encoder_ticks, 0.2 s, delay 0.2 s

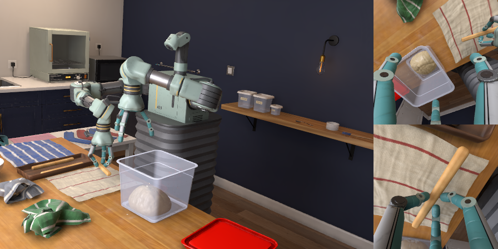R joints 85 15 -94 100 -128 103 66, 455 -5 966, 0 0 -100, -98 21 0, 24, tips 0 -23 146, 16 10 145, -16 10 146. L joints 106 43 -86 98 -122 129 -79, 495 234 1173, 0 0 -100, 0 -100 0, 142, tips 0 82 147, 71 -41 147, -71 -41 147. Torso joints 436. Base. Camera 1334 1316 1579, -70 -67 -25, -70 71 9
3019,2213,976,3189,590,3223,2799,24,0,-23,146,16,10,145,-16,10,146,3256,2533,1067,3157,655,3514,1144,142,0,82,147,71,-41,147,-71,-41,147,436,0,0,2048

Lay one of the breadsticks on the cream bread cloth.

3012,2178,955,3188,589,3203,2742,9,0,-18,144,14,6,144,-12,5,144,3257,2533,1067,3158,655,3515,1144,142,0,82,147,71,-41,147,-71,-41,147,436,0,0,2048
